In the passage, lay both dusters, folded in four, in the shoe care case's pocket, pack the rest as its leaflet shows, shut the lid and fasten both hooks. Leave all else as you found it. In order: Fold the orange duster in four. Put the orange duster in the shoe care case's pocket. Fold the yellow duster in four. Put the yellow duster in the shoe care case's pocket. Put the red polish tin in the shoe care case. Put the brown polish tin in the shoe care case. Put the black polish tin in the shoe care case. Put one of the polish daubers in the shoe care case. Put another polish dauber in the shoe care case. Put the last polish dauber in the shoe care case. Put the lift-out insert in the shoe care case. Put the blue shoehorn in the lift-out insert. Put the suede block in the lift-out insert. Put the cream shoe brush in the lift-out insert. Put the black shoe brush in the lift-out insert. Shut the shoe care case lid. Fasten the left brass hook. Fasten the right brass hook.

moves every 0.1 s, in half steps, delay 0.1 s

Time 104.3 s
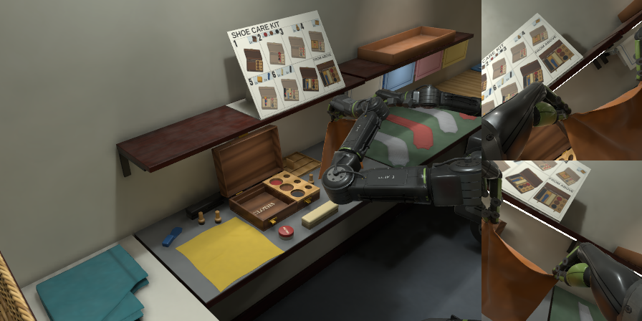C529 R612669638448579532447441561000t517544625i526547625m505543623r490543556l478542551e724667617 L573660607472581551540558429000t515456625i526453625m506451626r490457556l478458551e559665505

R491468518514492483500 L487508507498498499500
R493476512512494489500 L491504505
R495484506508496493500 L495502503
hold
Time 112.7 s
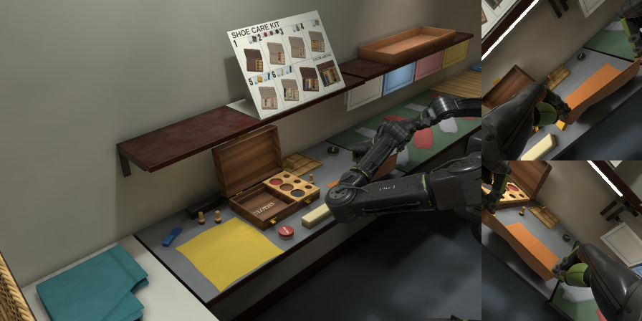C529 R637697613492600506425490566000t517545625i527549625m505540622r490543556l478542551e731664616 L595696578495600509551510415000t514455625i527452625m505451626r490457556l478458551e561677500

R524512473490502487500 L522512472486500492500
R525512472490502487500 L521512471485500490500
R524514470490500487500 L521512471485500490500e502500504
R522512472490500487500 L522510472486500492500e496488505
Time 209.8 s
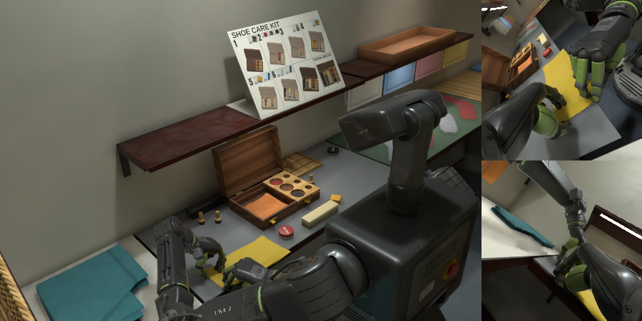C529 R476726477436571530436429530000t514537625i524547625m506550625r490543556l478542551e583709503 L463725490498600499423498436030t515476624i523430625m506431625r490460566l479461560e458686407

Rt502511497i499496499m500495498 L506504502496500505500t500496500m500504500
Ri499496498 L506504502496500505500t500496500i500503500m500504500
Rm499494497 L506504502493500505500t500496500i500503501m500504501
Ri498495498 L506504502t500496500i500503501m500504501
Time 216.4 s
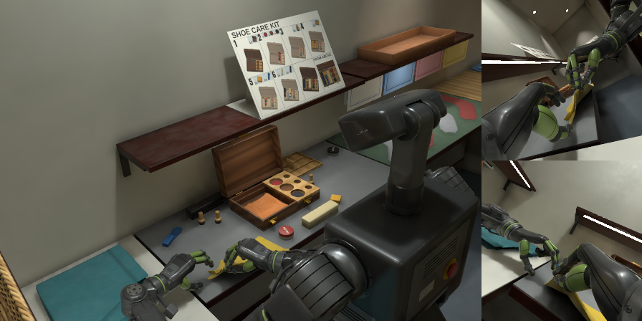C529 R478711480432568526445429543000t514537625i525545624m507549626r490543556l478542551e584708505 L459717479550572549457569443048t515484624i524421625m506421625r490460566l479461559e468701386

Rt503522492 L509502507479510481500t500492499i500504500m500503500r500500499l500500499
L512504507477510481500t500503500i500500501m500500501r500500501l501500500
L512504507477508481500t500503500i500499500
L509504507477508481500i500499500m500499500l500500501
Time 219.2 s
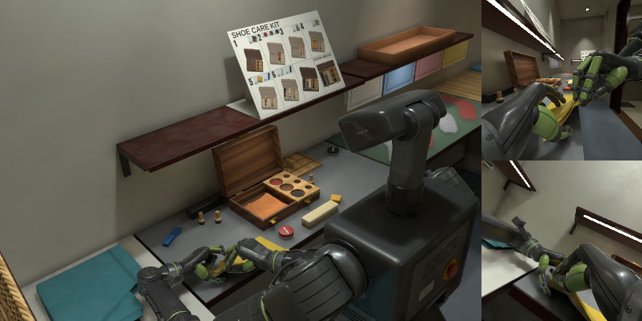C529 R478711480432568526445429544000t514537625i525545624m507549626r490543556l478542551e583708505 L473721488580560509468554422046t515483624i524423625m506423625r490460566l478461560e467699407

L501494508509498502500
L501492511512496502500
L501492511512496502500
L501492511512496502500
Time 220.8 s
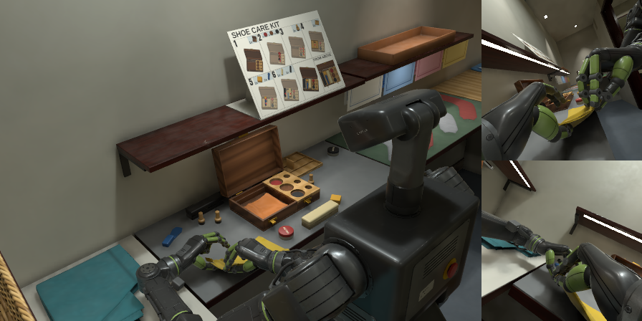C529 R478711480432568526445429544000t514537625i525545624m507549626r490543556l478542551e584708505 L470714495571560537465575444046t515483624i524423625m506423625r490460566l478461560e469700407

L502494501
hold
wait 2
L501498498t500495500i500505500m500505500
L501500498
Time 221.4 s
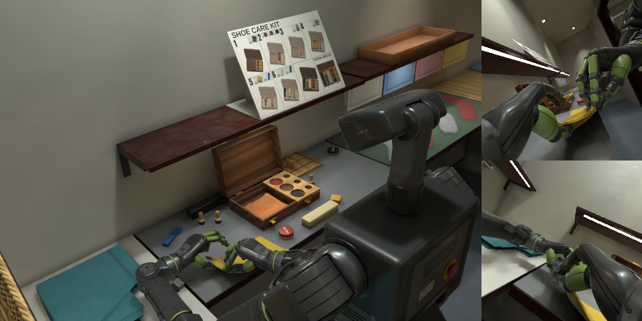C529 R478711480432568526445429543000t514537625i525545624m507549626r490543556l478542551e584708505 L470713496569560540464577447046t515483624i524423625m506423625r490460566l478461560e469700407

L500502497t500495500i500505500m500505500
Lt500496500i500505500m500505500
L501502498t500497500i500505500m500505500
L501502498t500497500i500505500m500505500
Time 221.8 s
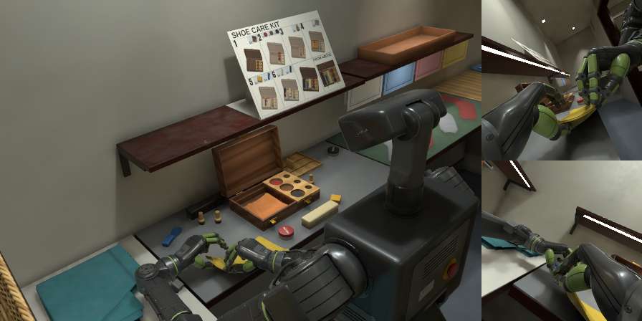C529 R478711480432568526445429543000t514537625i525545624m507549626r490543556l478542551e584708505 L470714495569560540464577447034t515478624i524429625m506429625r490460566l478461560e469700407

L500502497t500496500i500505500m500505500
Li500505500m500505500
L500500497t500496500i500505500m500505500
L500502497t500496500i500505500m500505500
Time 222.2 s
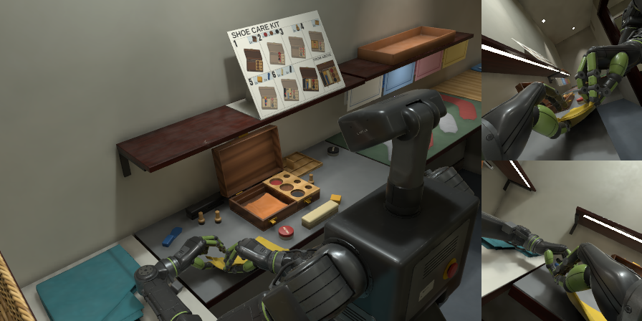C529 R478711480432568526445429543000t514537625i525545624m507549626r490543556l478542551e584708505 L469715495569560540464577447023t515474624i524436626m506435625r490460566l478461560e469700407

L500502497t500496500i500506500m500505500
L501502498t500496500i500506500m500505500
L502500497t499496500i500506500m500505500
L501500496t499496500i500506500m500505500
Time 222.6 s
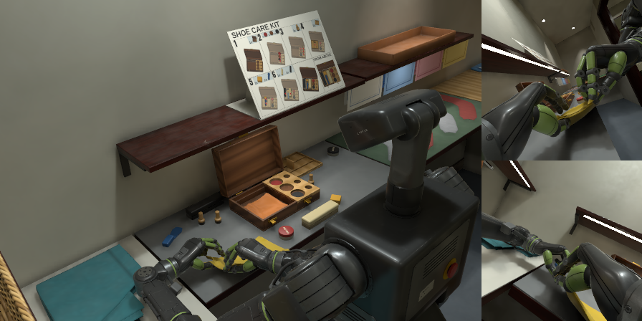C529 R478711480432568526445429543000t514537625i525545624m507549626r490543556l478542551e584708505 L469716495569560540464577447012t516469624i524443626m506442626r490460566l478461560e469700407

L500502497t500495500i500506500m500506500
L500502497t500495500i500507499m500506500
Lt500495500m500506500
Lt500495500m500505500
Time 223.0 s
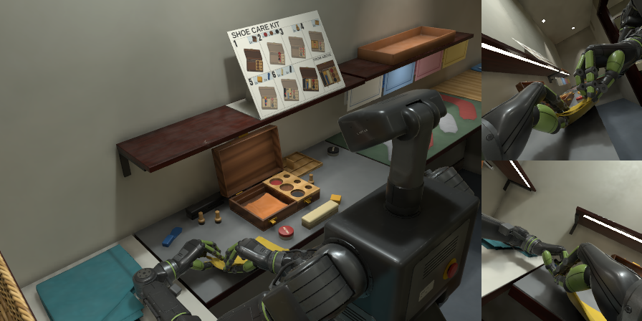C529 R478711480432568526445429543000t514537625i525545624m507549626r490543556l478542551e584708505 L468716494569560540464577447000t515464624i524450626m506449626r490460566l478461560e469700407

Lt500493499m500504499
Lt500494498i499503499m500504498
Lt501486496i498506498m499508496r500500498l500500498
Lt502479493i496509497m498511494r500500497l501500497
Lt502477491i496510496m498512493r500500497
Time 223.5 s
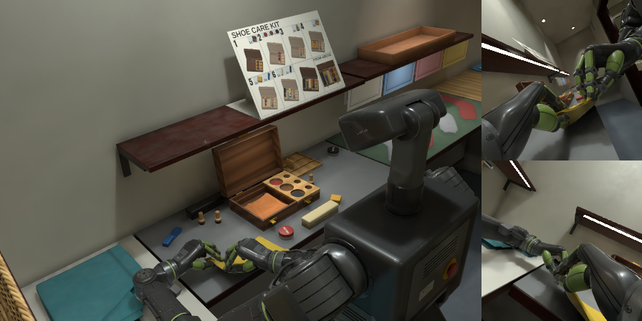C529 R478711480432568526445429543000t514537625i525545624m507549626r490543556l478542551e584708505 L468716494569560540464577447000t515464625i525452625m506451627r490460565l478461559e469700407

Lr500500497l501499497
Lr500500497
Lr500500497l500500498
Lr500500497l500500498
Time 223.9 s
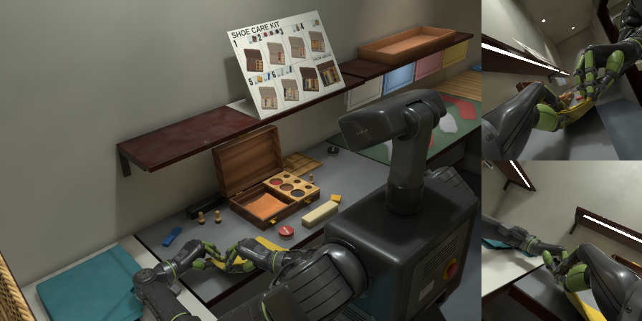C529 R478711480432568526445429543000t514537625i525545624m507549626r490543556l478542551e584708505 L468716494569560540464577447000t516463625i525452625m508452626r490460561l479460555e469700407

Ll500500498
Lr500499497l500499498
Ll500499498
hold
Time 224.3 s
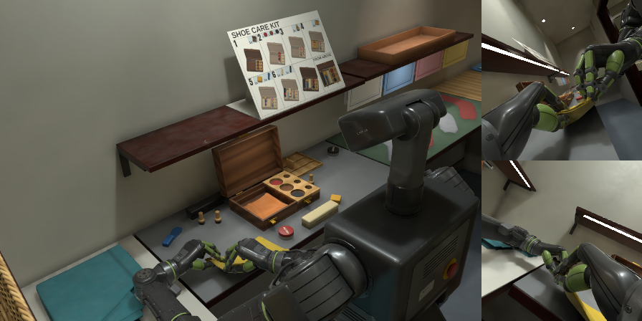C529 R478711480432568526445429543000t514537625i525545624m507549626r490543556l478542551e584708505 L468716494569560540464577447000t516463625i525452625m508452626r490459558l479459553e469700407

Lr499499498l500499499
Ll500499499
Lr500499499
Lr500498499
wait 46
R506496502496502502500 L506494502498500503500
R511494506492504504500 L508490506497500507500
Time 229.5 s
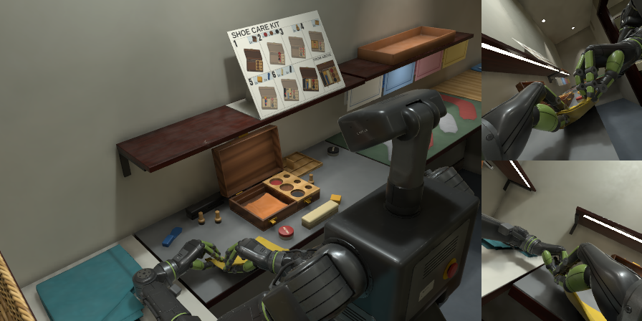C529 R478711480432568526445429543000t514537625i525545624m507549626r490543556l478542551e584708505 L468716494569560540464577447000t516463625i525452625m508452626r490457556l478458551e469700407

R517490511488506508500 L511484509493502512500
R522486515483510512500 L514480511489502517500
R525484517478512515500 L517476514488502521500
R526484516478512515500e524510496 L519476515487504523500
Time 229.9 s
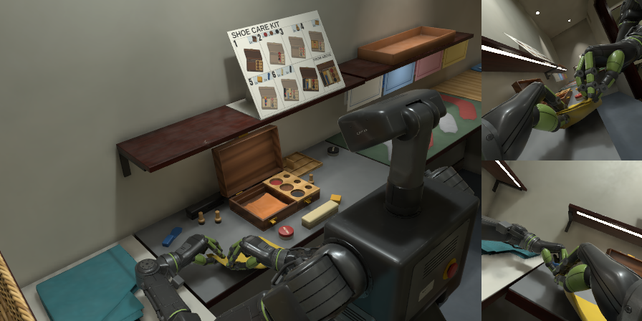C529 R481709482429566523452430553000t514537625i525545624m507549626r490543556l478542551e587710504 L470714496564568536457570443000t516463625i525452625m508452626r490457556l478458551e467699406

R527484517478512515500e522508497 L519476515487504523500
R526488518478512515500 L519478518488502521500
R528490520478512515500m498489494 L523484519487502520500
R529492521476512514500 L525484520485502522500
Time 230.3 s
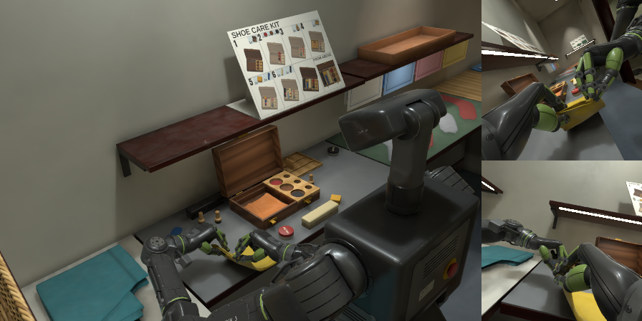C529 R486706486423561519465436568000t514537625i525545624m507549626r490543556l478542551e592712503 L473710499552581527445556438000t516463625i525452625m508452626r490457556l478458551e464694407

R531492519476512514500 L527486521487504523500
R531492519479512514500 L527488521488504521500e488474524
R529494521479512514500 L527488521488502521500
R529496518478512515500e526506493 L527488521487502523500
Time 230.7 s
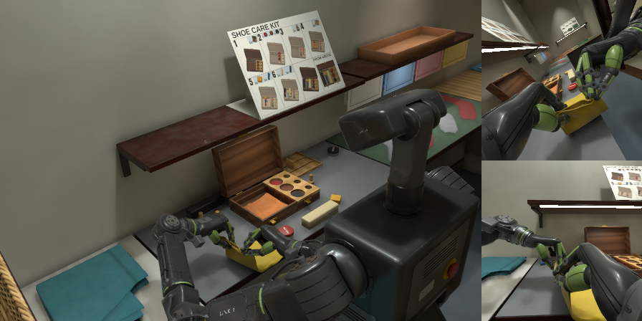C529 R492705491418555516479445581000t514537625i525545624m507550626r490543556l478542551e599715501 L478709503539591517436540435000t516463625i525452625m508452626r490457556l478458551e462689412

R529496518478512515500e526506493 L527490521487504523500
R531498519478512515500e527508491 L527492521487504523500
R529502518476512514500 L527496521488502521500
R527508517476512514500 L525500520488502521500
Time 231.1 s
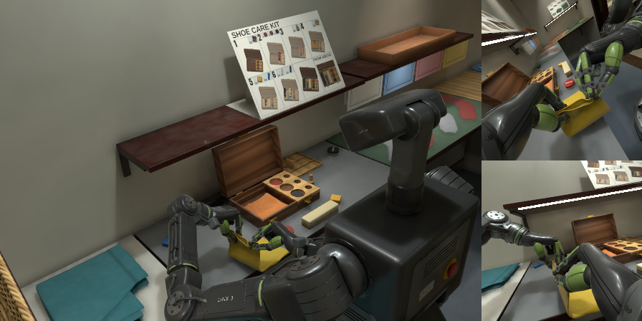C529 R497704495413548515492458591000t514537625i525545624m507550626r490543556l478542551e605717499 L483707507523597506429521433000t516463625i525452625m508452626r490457556l478458551e461684419

R527512517479512514500 L526504518485504522500
R527514517479512514500 L525508520485502522500
R527514517476512514500 L527508521487502523500
R527514517476512514500e527502491 L528508520487504523500
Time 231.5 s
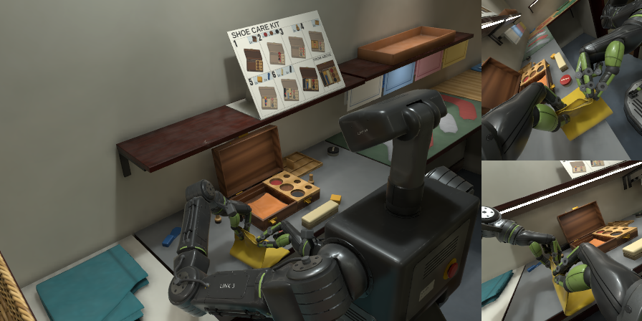C529 R503706499410540516505474596000t514537625i525545624m507550626r490543556l478542551e611719495 L488709511508600496426503433000t516463625i525452625m508452626r490457556l478458551e463679428

R527514517478510515500 L526508518488504521500
R525516517479510514500 L523510519488502521500
R524520514480510512500 L522514517488502518500
R521522512481510511500 L520516513489504517500
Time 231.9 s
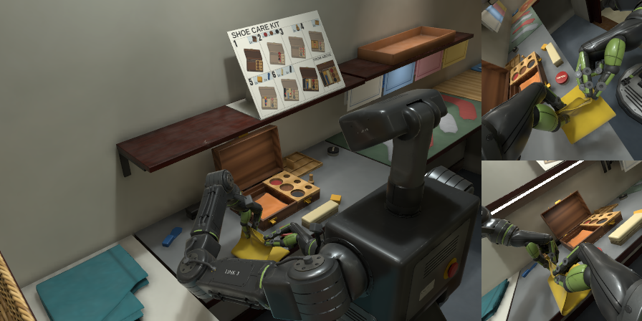C529 R508709504407532517515492598000t514537625i525545624m507550626r490543556l478542551e617719493 L493711515491599486426484435000t516463625i525452625m508452626r490457556l478458551e467675437

R520524511481510511500 L517518511489504517500
R518526509483508509500 L517520511492502517500
R515528510485508509500 L515520510493502515500
R514528508485508509500 L512520510492502514500
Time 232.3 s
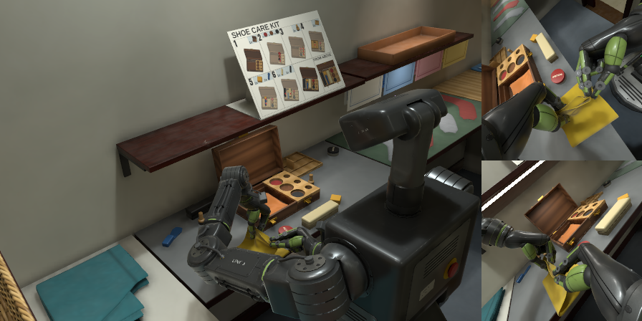C529 R513714507406527520522507597000t514537625i525545624m507550626r490543556l478542551e622720489 L497716518478595479427470438000t516463625i525452625m508452626r490457556l478458551e472673444

R513526506487506507500 L512520507493502512500
R512524504491504505500 L511518506495502509500
R509520505495504503500e514504483 L507516503498500506500
R506518502496502502500e512506476 L505514504499500504500
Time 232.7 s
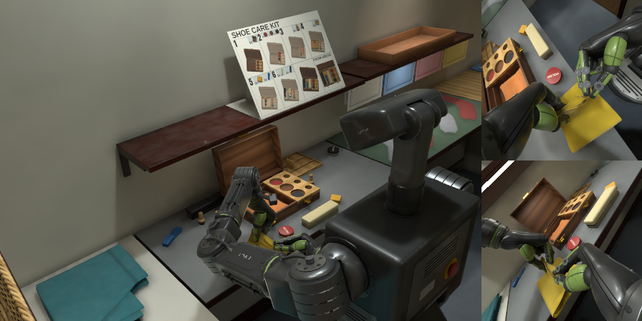C529 R515720509405522522526517595000t514537625i525545624m507550626r490543556l478542551e626720487 L499720520470592474430460441000t516463625i525452625m508452626r490457556l478458551e477672449

R504514498e509504479 L503512500
R504508498e507504482 L503506500499502502500
R501504498498500499500e503502487
Re499500494 L500498500500500500500
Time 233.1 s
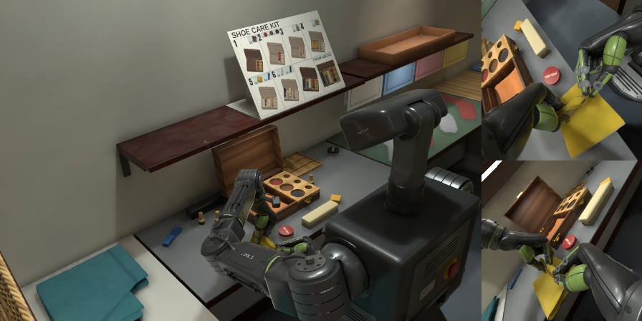C529 R516723510405522523527519594000t514537625i525545624m507550626r490543556l478542551e628721482 L500723521468591473430458442000t516463625i525452625m508452626r490457556l478458551e479673451

R501500496500500500500
hold
hold
hold
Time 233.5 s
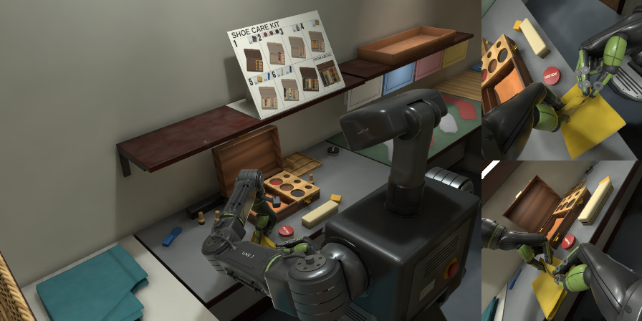C529 R516724510405522523527520594000t514537625i525545624m507550626r490543556l478542551e628721481 L500723521468591473430458442000t516463625i525452625m508452626r490457556l478458551e479673451

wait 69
Lm497510494
hold
hold
hold
hold
hold
hold
hold
hold
hold
hold
hold
hold
hold
hold
hold
hold
hold
hold
hold
hold
hold
hold
hold
hold
hold
hold
hold
hold
hold
hold
hold
hold
hold
hold
hold
hold
hold
R501498498 L501498498501500498500t501478492
R506496499t502515494i498499499m498495496r500499501l500499501e506502489 L503496500504500495500t500484494i497504498m498504496r500501502l500501501
R509496502t501501498i500510501m499507498r500496504l501499504e509504482 L505496504507500491500t499498498i500490502m500492499r500501504l501502505
R509496502t501491499i501516501m499516499r500498508l500499505e510502485 L508496506509500489500t499509499i499488500m500482500r500504507
R510498503t501487500i500520500m500516499r500499507l500499504 L511496506510500488500t499513500i500483500m499482500r500502507l501502506
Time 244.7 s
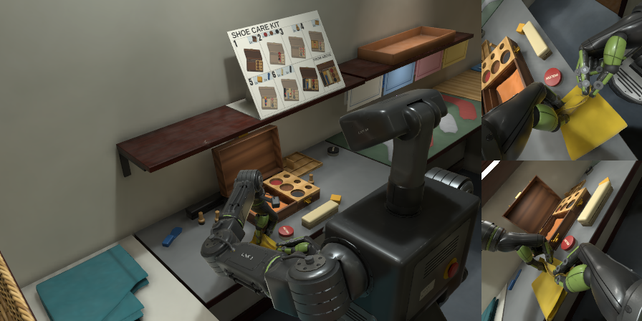C529 R517723511405522523527520594000t514538624i524548625m506552626r490542558l478541553e629721479 L501723522471592475429462441000t516462624i525448626m507449625r490458558l478459553e479674450

R512496507t501488501i500516500m500511500r500500504 L512496507513500487500i499487499r500501505
R515496507t500495500i499507500m500504500r500500502l500500502 L512496507513500487500i499493500m499496500r500499503
R513496506t500499500r500500502l500500502e513498490 L512496507512500484500t500501500r500500502l500500502
R513496506e512500482 L512496507512500484500m500501500l500500501
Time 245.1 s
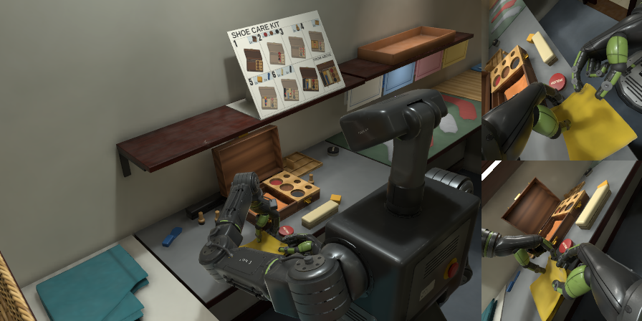C529 R520723512405522523527520594027t515526624i524568625m506568625r490540565l478540557e632720479 L503723524480597483426474438027t515474624i524432625m506432625r490460565l479461559e478677447

R515496504e512498484 L511494506511500486500
R514494501l501499501 L510490503509500489500
R515492497 L509486502507500491500
R519492492503500500500 L507480498509498492500
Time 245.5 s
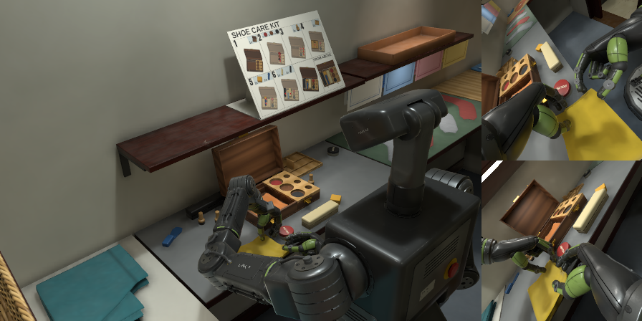C529 R523722513405522523527520594027t515526624i524567625m506568625r490540566l478540559e635720476 L506722526490599491424487436026t515474624i523432626m506433625r490460566l479461560e477679445

R520492488505498497500 L504474495509494492500
R519492482509496495500 L502468491507490491500
R519492479513494493500 L499464489509486489500
R519490477515492491500 L498460486510484490500
